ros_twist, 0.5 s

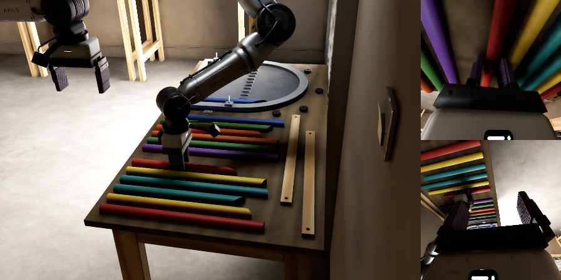R 443 74 298, 0 0 -100, 0 -100 0, 94. L 319 239 26, 0 0 -100, 100 0 0, 31. Base. Camera 1254 589 669, -83 -23 -50, -24 97 -6

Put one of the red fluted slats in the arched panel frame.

right_twist: {linear: {x: 0.000, y: 0.000, z: 0.000}, angular: {x: 0.00, y: 0.00, z: 0.00}}
right_gripper: {position: 0.094}
left_twist: {linear: {x: 0.001, y: 0.000, z: -0.004}, angular: {x: 0.00, y: 0.00, z: 0.00}}
left_gripper: {position: 0.000}
cmd_vel: {linear: {x: 0.000, y: 0.000}, angular: {z: 0.000}}
